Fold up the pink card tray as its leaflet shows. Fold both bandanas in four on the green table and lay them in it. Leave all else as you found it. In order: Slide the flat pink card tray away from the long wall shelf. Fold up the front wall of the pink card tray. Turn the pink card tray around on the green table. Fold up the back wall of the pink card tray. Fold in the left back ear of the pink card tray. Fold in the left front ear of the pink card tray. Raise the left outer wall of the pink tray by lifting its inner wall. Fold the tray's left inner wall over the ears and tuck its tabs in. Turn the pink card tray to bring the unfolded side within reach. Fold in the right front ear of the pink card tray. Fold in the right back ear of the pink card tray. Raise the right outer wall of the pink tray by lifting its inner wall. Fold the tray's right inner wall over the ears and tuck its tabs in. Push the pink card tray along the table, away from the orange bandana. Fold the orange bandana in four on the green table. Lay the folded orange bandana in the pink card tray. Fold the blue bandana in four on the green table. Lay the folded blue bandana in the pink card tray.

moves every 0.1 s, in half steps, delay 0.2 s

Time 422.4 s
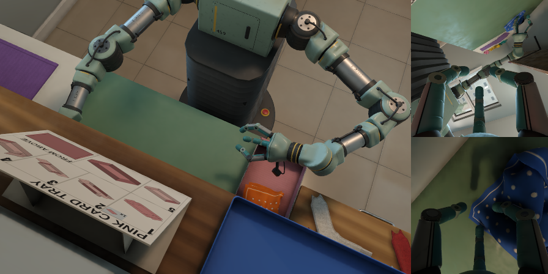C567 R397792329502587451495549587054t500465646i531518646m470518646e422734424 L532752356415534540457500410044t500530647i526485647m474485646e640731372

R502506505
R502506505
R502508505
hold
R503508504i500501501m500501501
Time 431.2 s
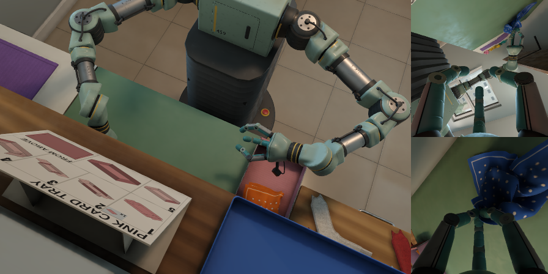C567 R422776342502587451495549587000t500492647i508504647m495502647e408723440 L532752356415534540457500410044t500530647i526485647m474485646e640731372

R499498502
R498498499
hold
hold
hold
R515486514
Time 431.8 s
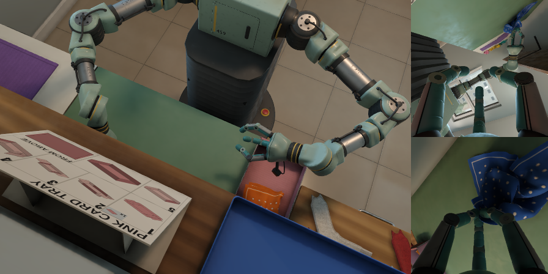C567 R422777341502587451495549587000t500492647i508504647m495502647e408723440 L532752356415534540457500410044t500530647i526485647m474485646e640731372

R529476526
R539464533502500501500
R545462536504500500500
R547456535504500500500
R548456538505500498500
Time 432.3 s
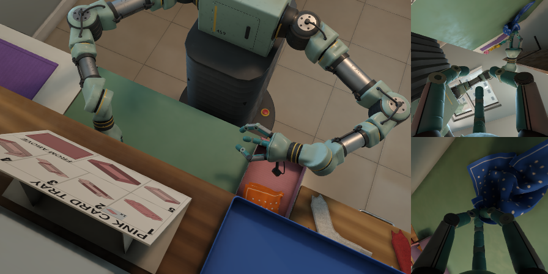C567 R427773345502588452495548587000t500492647i508504647m495502647e407721442 L532752356415534540457500410044t500530647i526485647m474485646e640731372

R549450540507500499500
R551448541507500499500
R554444540509500500500
R554440540509500500500
R555436539511500501500
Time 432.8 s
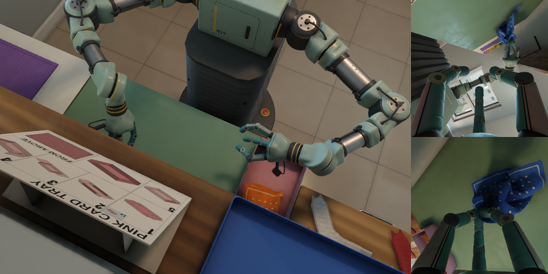C567 R439761354502590457496544590000t500492647i508504647m495502647e407711444 L532752356415534540457500410044t500530647i526485647m474485646e640731372

R555432539513500500500
R553430538515500501500
R550428539515500501500
R551428537516500499500
R549426536516500499500
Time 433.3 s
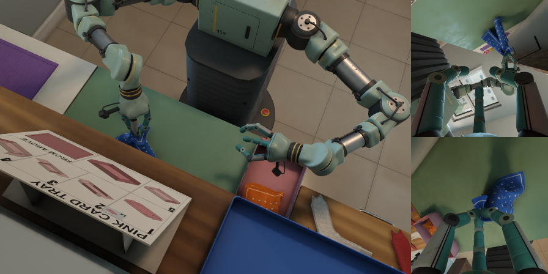C567 R450748362501594465495535593000t500492647i508504647m495502647e410701442 L532752356415534540457500410044t500530647i526485647m474485646e640731372

R548426533516500499500
R546424534517500502500
R546424532517500502500
R545424531518500500500
R541426530518500500500
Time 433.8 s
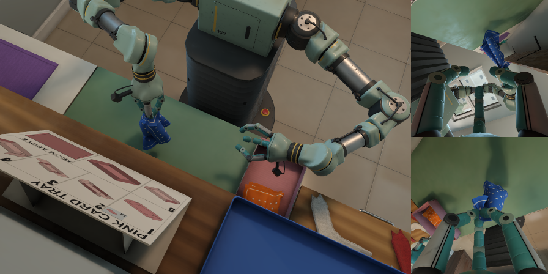C567 R462731370501597477495523597000t500492647i508504647m494502647e418687440 L532752356415534540457500410044t500530647i526485647m474485646e640731372

R538428528516500499500
R536432527515500501500
R534434526513500500500
R532436525513500500500
R530438524513500500500
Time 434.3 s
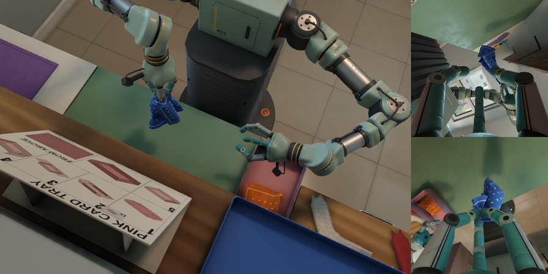C567 R471715377500599490495510599000t500492647i508504647m494502647e429674438 L532752356415534540457500410044t500530647i526485647m474485646e640731372

R528442521513500502500
R522448518511500501500
R513466513
hold
R500496504
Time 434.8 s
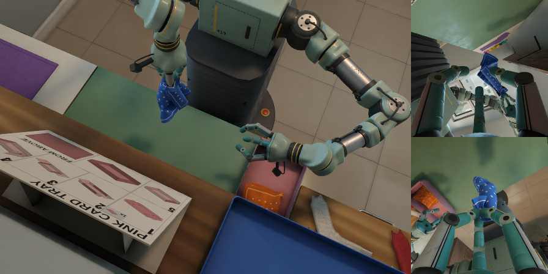C567 R477703381500600499495501600000t500492647i508504647m494502647e440664438 L532752356415534540457500410044t500530647i526485647m474485646e640731372

hold
hold
hold
hold
hold
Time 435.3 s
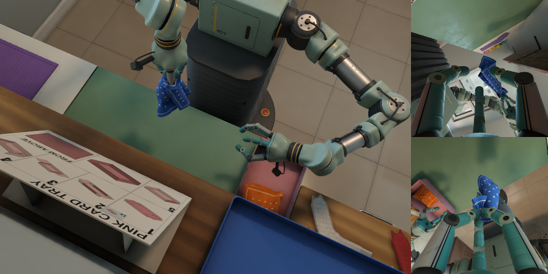C567 R478702381500600500495500600000t500492647i508504647m494502647e441663439 L532752356415534540457500410044t500530647i526485647m474485646e640731371

hold
hold
hold
hold
hold
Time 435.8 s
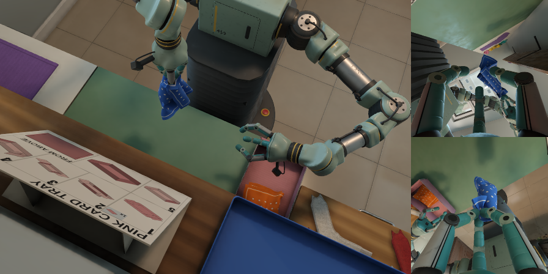C567 R478702381500600500495500600000t500492647i508504647m494502647e441663439 L532752356415534540457500410044t500530647i526485647m474485646e640731372

hold
hold
hold
hold
hold
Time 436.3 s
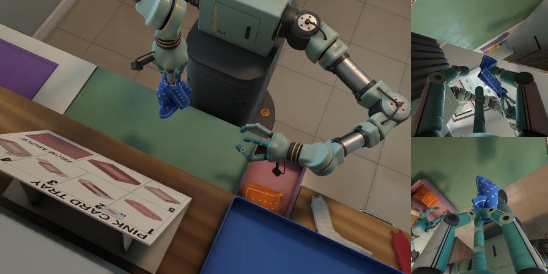C567 R478702381500600500495500600000t500492647i508504647m494502647e441663439 L532752356415534540457500410044t500530647i526485647m474485646e640731372

hold
hold
hold
hold
hold
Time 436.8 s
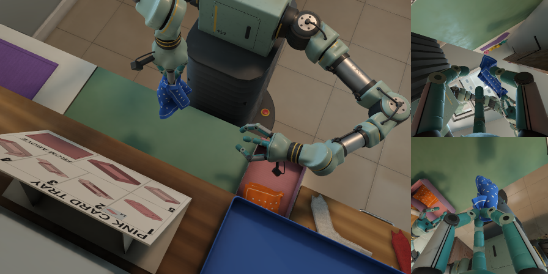C567 R478702381500600500495500600000t500492647i508504647m494502647e441663439 L532752356415534540457500410044t500530647i526485647m474485646e640731372

hold
hold
hold
hold
hold
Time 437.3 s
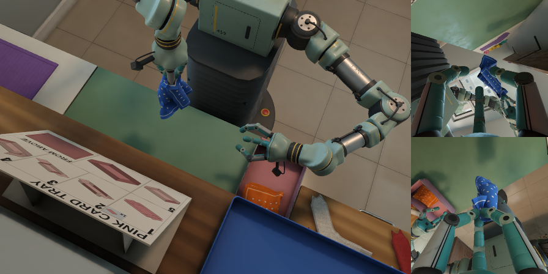C567 R478702381500600500495500600000t500492647i508504647m494502647e441663439 L532752356415534540457500410044t500530647i526485647m474485646e640731372

hold
hold
hold
hold
hold
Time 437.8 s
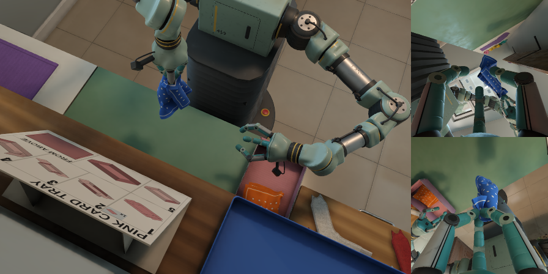C567 R478702381500600500495500600000t500492647i508504647m494502647e441663439 L532752356415534540457500410044t500530647i526485647m474485646e640731372

hold
R498498504500506500500 L498496504499500502500t500503500i503498500m497499500
R498498504500510500500 L497496505501498503500
R498496504500516500500 L496498509501498503500
R500496504500520500500 L493498510501498503500
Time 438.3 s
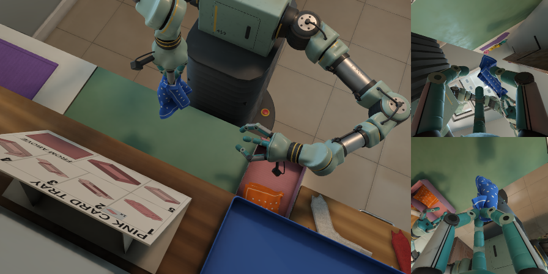C567 R478702381500600500497500600000t500492647i508504647m494502647e441663439 L532752356415534540457500410046t500531647i527485647m473484646e640731372

R500496504500522500500 L489496513
R498496504500526500500 L487494516501498503500
R498494504500528500500 L485494517501498503500
R499494502500532500500 L484496519501498503500
R501492503500534500500 L481496520501498503500
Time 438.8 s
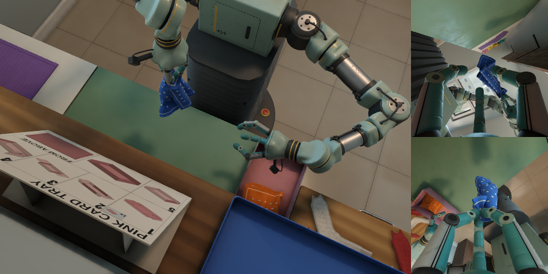C567 R478701381500600500514500599000t500492647i508504647m494501647e441663439 L530751358414532539459500409050t500533647i529483647m471484646e641732372

R501494503500536500500 L480496521501498503500
R498494504500536500500 L479496523501498503500
R498494504500538500500 L479494525501498503500
R498492504500540500500 L478494527501498503500
R500492504500540500500 L478494527501498503500
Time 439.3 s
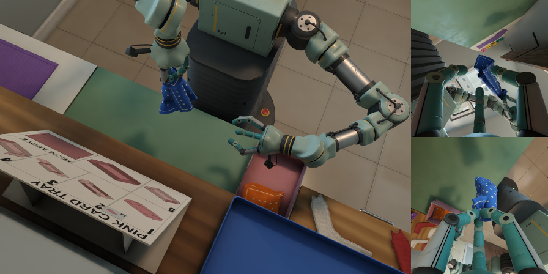C567 R478700381500600500541500591000t500492647i508505647m494501647e442662439 L525751362412530538460500408050t500533647i529483647m471484646e640733371

R500492504500542500500 L476496526501498503500
R500492504500542500500 L476496526501498503500
R498492504500542500500 L476496526501498503500e489496490
R498492504500540500500 L478494527501498503500e487500491
R498494504500540500500 L478494527501498503500e487502491
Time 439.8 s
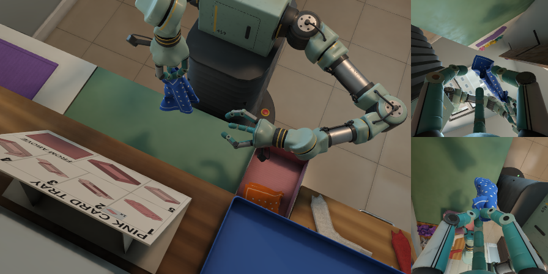C567 R478699381500600500568500573000t500492647i508505647m494501647e443662439 L520751367411527537462500408050t500533647i529483647m471484646e638733370

R500492504500540500500 L478494527501498503500e487502491
R498496504500538500500 L479496525501498503500
R498494504500538500500 L479496523501498503500
R499494502497536501500 L481496520501498503500
R501494503497534501500 L481496520501498503500
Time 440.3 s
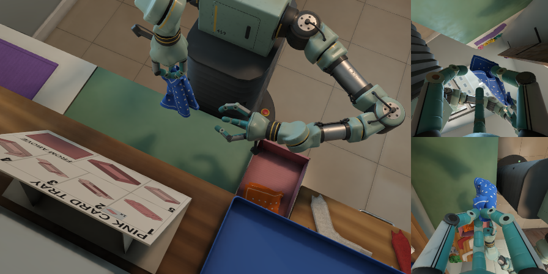C567 R478698381500600501587500549000t500492647i507505647m494501647e443662439 L515750372410525536463500407050t500533647i529483647m471484646e636733369

R500494504500530500500 L484496519501498503500
R500494504500528500500 L485496517501500503500
R498494504500524500500 L487496516501500503500
R498496504500522500500 L489498513501498503500
R498496504500518500500 L493498510501498503500
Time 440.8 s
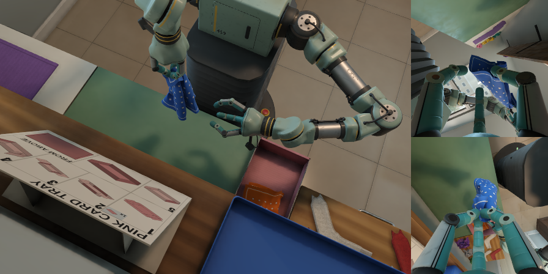C567 R478697381500600500597500523000t500492647i507505647m494501647e444661439 L511749376409522535464500407050t500533647i529483647m471484646e634734367

R500498504500516500500 L496498507501498503500
L497496505
hold
hold
hold
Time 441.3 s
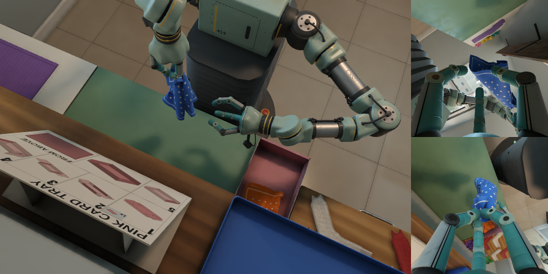C567 R478697381500600500599500513000t500492647i507505647m494501647e444661439 L510749377408521534465500406050t500533647i529483647m471484646e633735367

hold
hold
hold
hold
R498498504
hold
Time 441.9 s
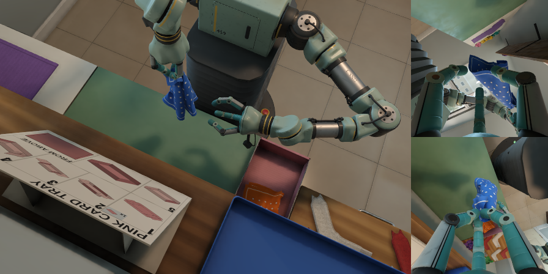C567 R478697381500600500599500513000t500492647i507505647m494501647e444661439 L510749377408521534465500406050t500533647i529483647m471484646e633735367

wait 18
L496502513500498504500t500502500i501499500m498499500
L493508523501494507500
L491510531503492508500
L488510532503492508500
L483510529503494508500
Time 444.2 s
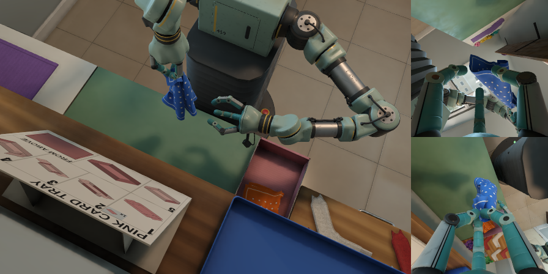C567 R478697381500600500599500513000t500492647i507505647m494501647e444661439 L509750379407519533466499406052t500534647i530483647m470483646e634736367

L479510529503494508500
R498498504 L472510529503494508500
L468508529503494508500
L465504525
L463502524501496503500
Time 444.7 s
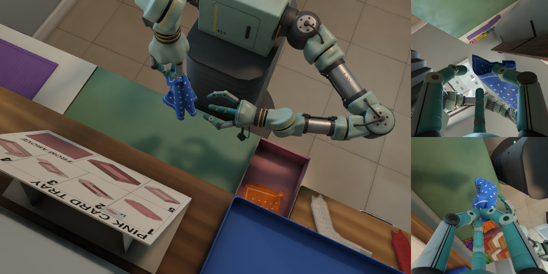C567 R478697381500600500599500513000t500492647i507505647m494501647e444661439 L505753385405512528472500404053t500535647i530482647m470483647e631740366

L461502521
L460502518
L459500515500500500500
L460500513
L460500513
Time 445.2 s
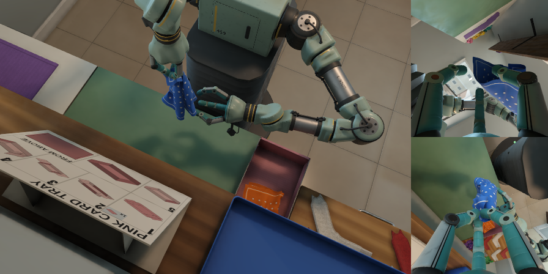C567 R477697382500600500599500513000t500492647i507505647m494501647e444661439 L497754389404509526474500403053t500535647i530482647m470483647e621738360

L462500514
L464500513
L467500512
L470500512
L472498511
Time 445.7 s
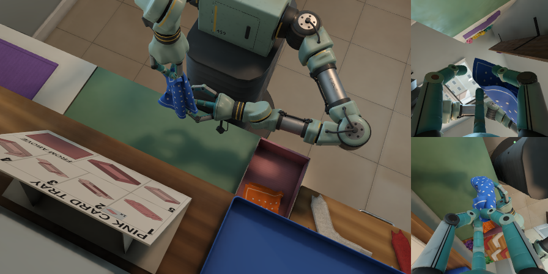C567 R477697381500600500599500513000t500492647i507505647m494501647e444661439 L488755391404509526474500403053t500535647i530482647m470483647e610736355

L483498507
hold
L498498504
hold
hold
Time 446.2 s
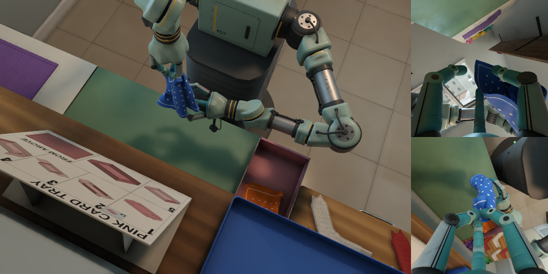C567 R477697382500600500599500513000t500492647i507505647m494501647e444661439 L483755393404509526474500403053t500535647i530482647m470483647e604735353

hold
hold
hold
hold
hold
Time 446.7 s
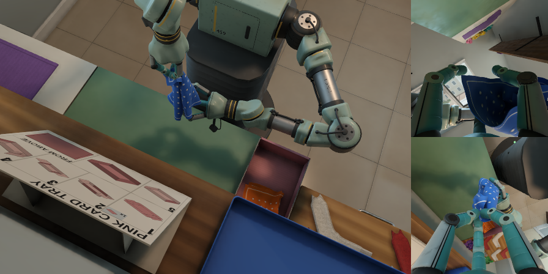C567 R477697382500600500599500513000t500492647i507505647m494501647e444661439 L483755393404509526474500403053t500535647i530482647m470483647e603735353

hold
hold
hold
hold
hold
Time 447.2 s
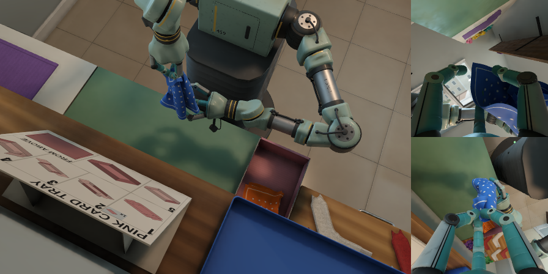C567 R477697382500600500599500513000t500492647i507505647m494501647e444661439 L483755393404509526474500403053t500535647i530482647m470483647e603735353

hold
hold
hold
hold
hold
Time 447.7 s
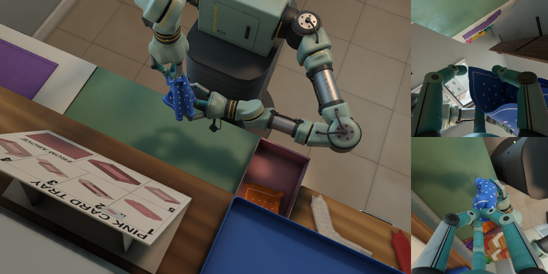C567 R477697382500600500599500513000t500492647i507505647m494501647e444661439 L483755393404509526474500403053t500535647i530482647m470483647e603735353

hold
hold
hold
hold
hold
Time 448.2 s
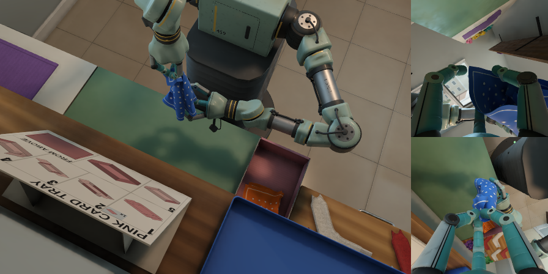C567 R477697382500600500599500513000t500492647i507505647m494501647e444661439 L483755393404509526474500403053t500535647i530482647m470483647e603735353

hold
hold
hold
hold
hold
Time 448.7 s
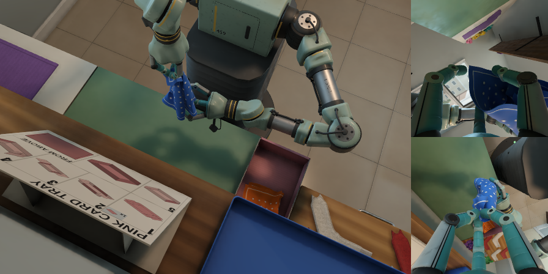C567 R477697382500600500599500513000t500492647i507505647m494501647e444661439 L483755393404509526474500403053t500535647i530482647m470483647e603735353

hold
hold
hold
hold
hold
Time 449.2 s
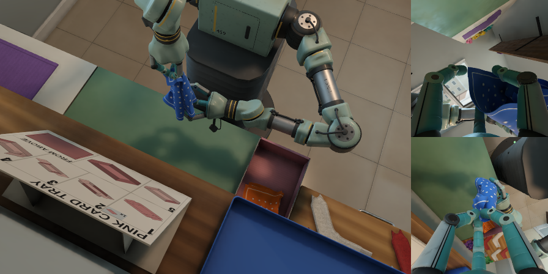C567 R477697382500600500599500513000t500492647i507505647m494501647e444661439 L483755393404509526474500403053t500535647i530482647m470483647e603735353

hold
hold
hold
hold
hold
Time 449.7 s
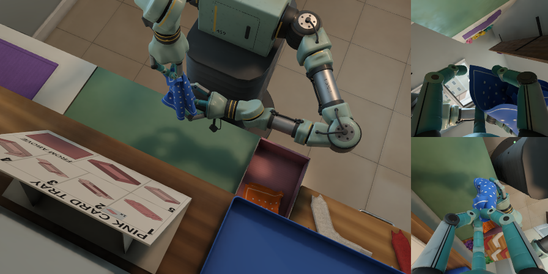C567 R477697382500600500599500513000t500492647i507505647m494501647e444661439 L483755393404509526474500403053t500535647i530482647m470483647e603735353

hold
hold
hold
hold
hold
hold
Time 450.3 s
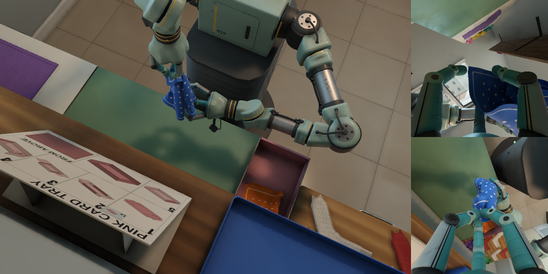C567 R477697382500600500599500513000t500492647i507505647m494501647e444661439 L483755393404509526474500403053t500535647i530482647m470483647e603735353

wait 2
Lt500497500i498502500m502501500
L498498504t500495500i496503500m504502500
L495498506t500495500i496503500
L494498508t500495500i495502500m504502500
L494496508t500495500i495502500m504502500
L496496507t500495500i495502500m504502500
L496496507499502502500t500495500i496503500m504502500
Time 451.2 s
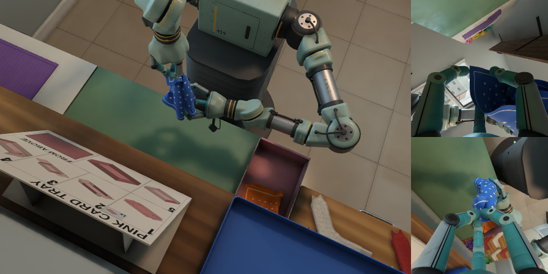C567 R477697382500600500599500513000t500492647i507505647m494501647e444661439 L482755393404509526474500403044t500529647i526485647m473485646e602735353

Lt500495500i496503500m504502500
L496498504t500495500i496503500m504502500
L498498504t500495500i495503500m504502500
Lt500495500i495503500m504502500
Lt500495500i495503500m504503500
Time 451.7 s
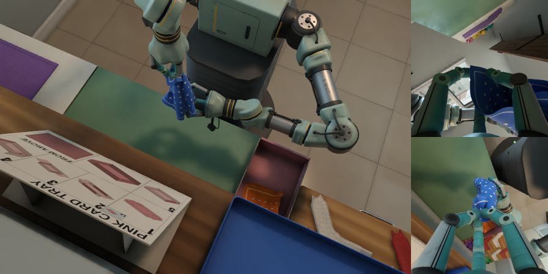C567 R477697382500600500599500513000t500492647i507505647m494501647e444661439 L482755394404508527473500404030t500522647i520489647m479488646e601735353

Lt500495500i495503500m504503500
Lt500495500i495503500m504503500
Lt500495500i495503500m504502500
Lt500495500i495503500m504502500
Lt500495500i495503500m504502500
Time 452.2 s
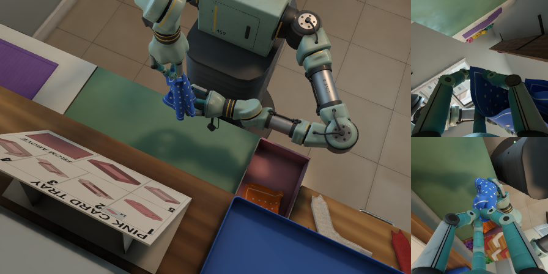C567 R477697382500600500599500513000t500492647i507505647m494501647e444661439 L481755394404508527473500404015t500514647i513493647m484491647e601735353

Lt500495500i495503500m504502500
Lt500495500i495503500m505503500
Lt500494500i494504499m505503500
Lt500493499i493505499m505503500
Lt500492499i496503498m505503500
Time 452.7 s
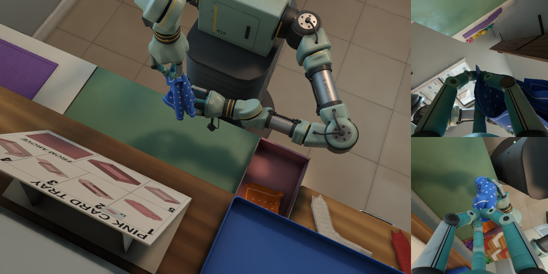C567 R477697382500600500599500513000t500492647i507505647m494501647e444661439 L481755394404508527473500404004t500509648i508495648m489494647e601735353

Lt500496498m506504499
Lm507504498
Lt500489494i488509493m509506494
Lt500479488i476515483m520512485
Lt500470481i466521472m530518474
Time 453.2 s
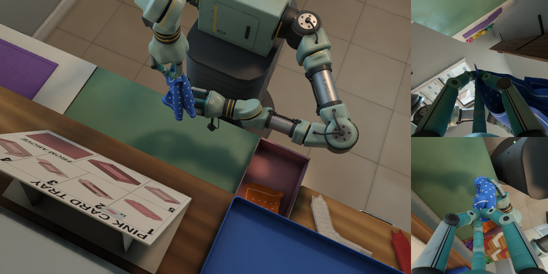C567 R477697382500600500599500513000t500492647i507505647m494501647e444661439 L481755394404508527473500404001t500508649i508494649m493495649e601735353

Lt500469479i464522468m532520471
Lt500469479m532520471
hold
hold
hold
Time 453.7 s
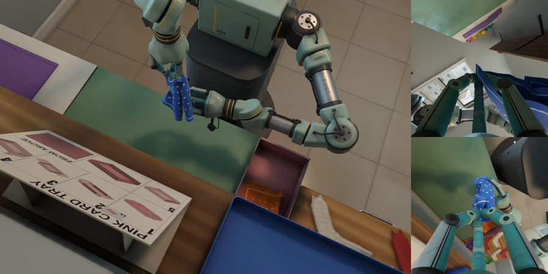C567 R477697382500600500599500513000t500492647i507505647m494501647e444661439 L481755394404508527473500404000t500506648i503493648m494495648e601735353

hold
hold
hold
hold
hold
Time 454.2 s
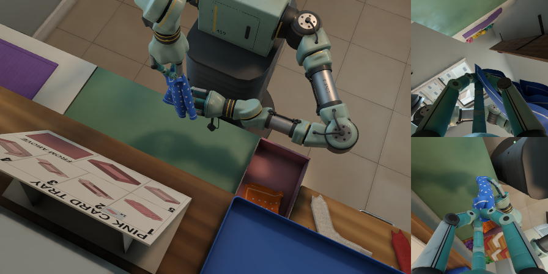C567 R477697382500600500599500513000t500492647i507505647m494501647e444661439 L481755394404508527473500404000t500506648i503493648m493495648e601735353

hold
hold
hold
hold
hold
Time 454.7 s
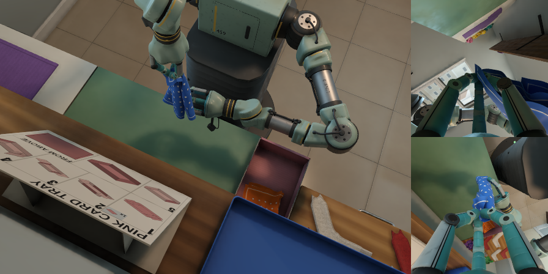C567 R477697382500600500599500513000t500492647i507505647m494501647e444661439 L481755394404508527473500404000t500506648i503493648m493495648e601735353

hold
hold
hold
hold
hold
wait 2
